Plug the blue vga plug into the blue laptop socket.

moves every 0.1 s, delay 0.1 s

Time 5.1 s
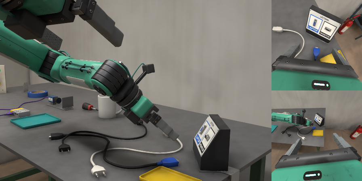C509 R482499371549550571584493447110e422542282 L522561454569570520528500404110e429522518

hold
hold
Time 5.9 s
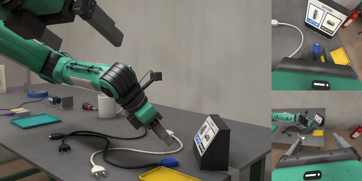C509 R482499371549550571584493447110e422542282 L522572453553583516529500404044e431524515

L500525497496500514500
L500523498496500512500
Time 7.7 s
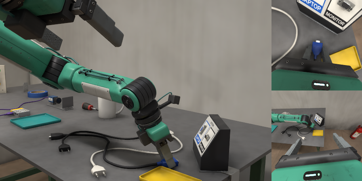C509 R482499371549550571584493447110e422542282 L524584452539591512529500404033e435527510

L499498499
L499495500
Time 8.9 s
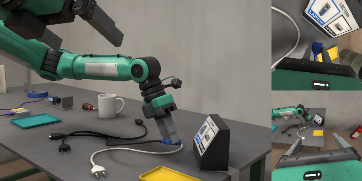C509 R482499371549550571584493447110e422542282 L527569457532589467534456417033e427521520

L504487506481498503500
L504488505482498502500
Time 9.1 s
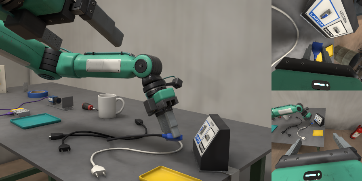C509 R482499371549550571584493447110e422542282 L528567459531585458536448422033e426521521

L504489505482499502500
L504489506482499502500
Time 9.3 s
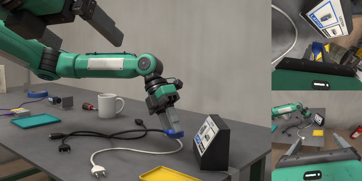C509 R482499371549550571584493447110e422542282 L529564460530578444538437433033e425522522

L504490506482499502500
L505491505482498502500
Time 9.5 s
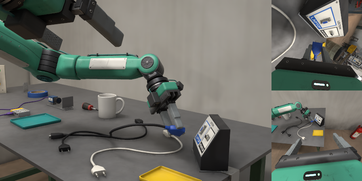C509 R482499371549550571584493447110e422542282 L530563462529570435540429442033e424523521

L505492505482498502500
L505492505481499502500
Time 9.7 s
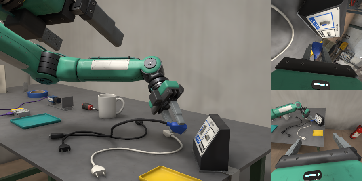C509 R482499371549550571584493447110e422542282 L531562463529563428542424450033e424526520

L505493505481499503500
L505495506482499503500
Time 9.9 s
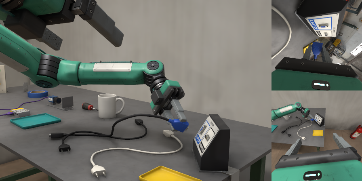C509 R482499371549550571584493447110e422542281 L533560464528553420544419462033e424528517

L506495506482498502500
L506495505482498502500
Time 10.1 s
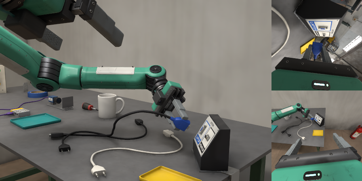C509 R482499371549550571584493447110e422542281 L535559466529539413547415477033e425531514

L507497504483499502500e512507484
L508498503485499502500
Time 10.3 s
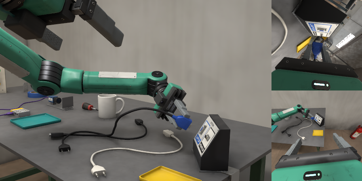C509 R482499371549550571584493447110e422542281 L536559467528531409548414486033e428533511

L508500503489499501500
L507501502493499501500
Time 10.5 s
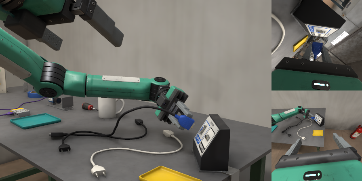C509 R482499371549550571584493447110e422542281 L539559468529522407550413495033e430534508

L505502500
L504500499
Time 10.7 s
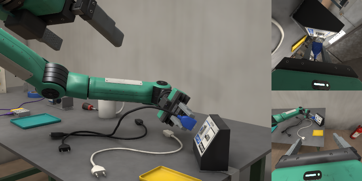C509 R482499371549550571584493447110e422542281 L540560468529520406550414497033e432534506

L502500498
hold
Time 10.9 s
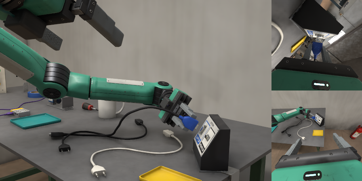C509 R482499371549550571584493447110e422542282 L540560468529521407550414497033e433534505

hold
hold
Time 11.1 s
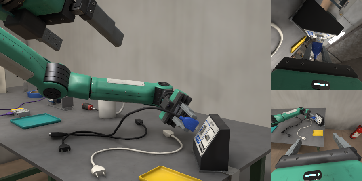C509 R482499371549550571584493447110e422542282 L540560468529521407550414496033e433534505

L501499500
L503500499
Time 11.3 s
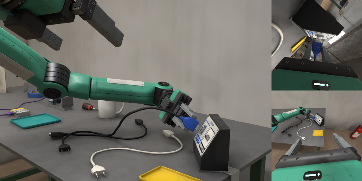C509 R482499371549550571584493447110e422542282 L541561468529521407550414496033e434533505

L505500498
L505500499500499500500
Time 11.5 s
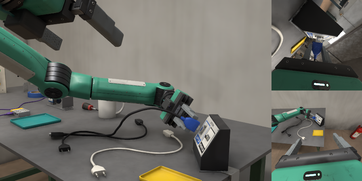C509 R482499371549550571584493447110e422542282 L542561468529521407550414496033e435533504

L504501499
L504501499
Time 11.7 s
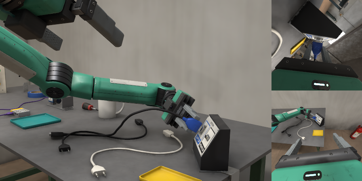C509 R482499371549550571584493447110e422542282 L543561468529520407550413497033e437533503

L504502499
L505503499
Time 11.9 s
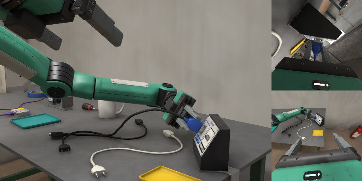C509 R481498371549550571584492447110e423542282 L544562468529520406550414497033e438532501

L507504499
L508504499
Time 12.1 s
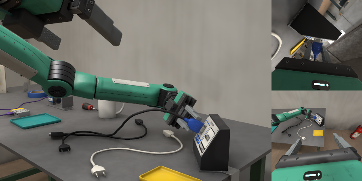C509 R481498371549550571584492447110e422542282 L544562468528520406550413497033e440531500

L507504499
hold
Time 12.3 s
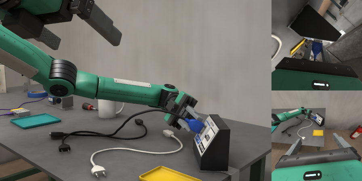C509 R481498371549550571584492447110e422542282 L545562468528520406550413497033e441531499

R500500500 L502501499
L499500499
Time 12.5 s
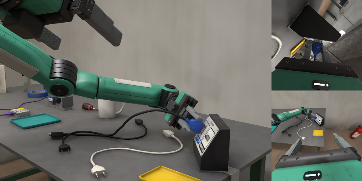C509 R481499371549550571584493447110e422542282 L545562468529520406550413497033e441531500

L498499499
L497498499
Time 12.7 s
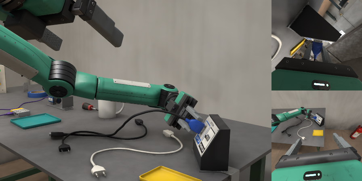C509 R482499371549550571584493447110e422542282 L545562468529520407550414497033e439532501

L497498499
hold
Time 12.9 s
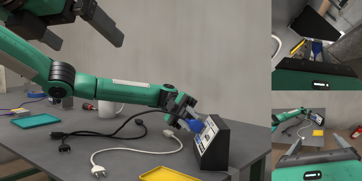C509 R482499371549550571584493447110e423542282 L545562467530521407550414497033e438532501

R498499498
hold
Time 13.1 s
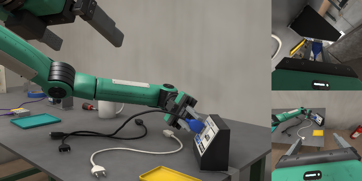C509 R482499371549550571584493447110e422542281 L545562467530521407550414497033e438532501

L497498499500501500513
hold
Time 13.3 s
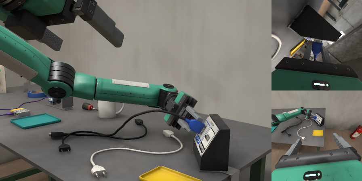C509 R482499371549550571584493447110e422542281 L545562467529521407550413497045e438532501

L498498499500500500520
L500499499
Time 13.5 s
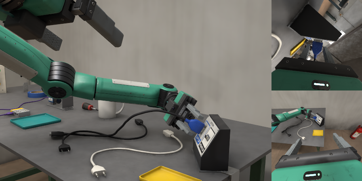C509 R481499371549550571584493447110e422542281 L544562468530521407550413497056e438532501

R499499500 L500499500
L498498502
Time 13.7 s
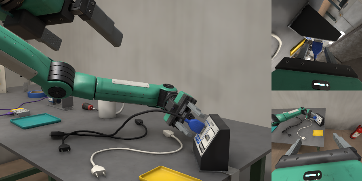C509 R482499371549550571584493447110e422542281 L545562468530521407550414497056e438532501

L496497505
L494495512
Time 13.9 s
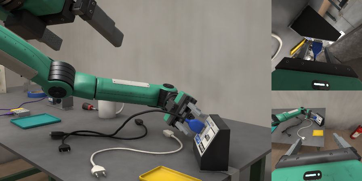C509 R482499371549550571584493447110e423542282 L544562469530521407550414497056e438532502

L492492518500500500503
L491488523
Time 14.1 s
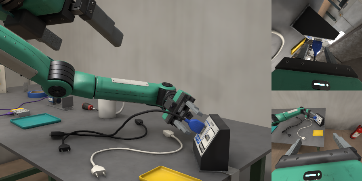C509 R482499371549550571584493447110e423542282 L543561473530521407550414497059e437531504

L490484525500500500504
L489481526e496488515
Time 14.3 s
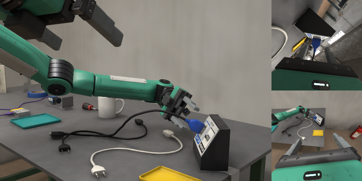C509 R482499371549550571584493447110e423542282 L541558479530521407550414497063e436530506

L489481523
L492486517
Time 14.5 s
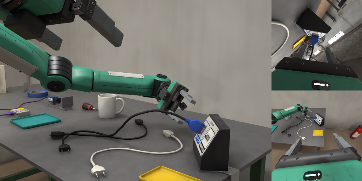C509 R481499371549550571584493447110e422542282 L539554484530521407550414497063e434527510

L495491511
L498495504
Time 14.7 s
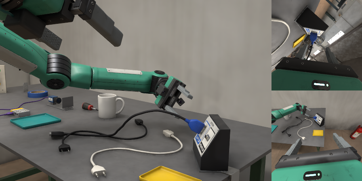C509 R481499371549550571584493447110e422542281 L538552487530521407550414497063e434526511

hold
hold
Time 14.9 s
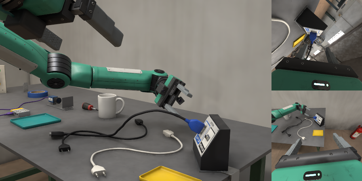C509 R482499371549550571584493447110e422542281 L538552487530521407550414497063e434526511

L498498499
hold
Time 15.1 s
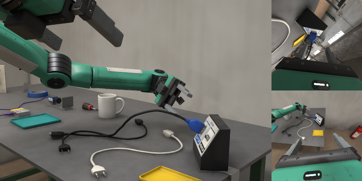C509 R482499371549550571584493447110e422542281 L538552487530521407550414497063e434526511

hold
hold
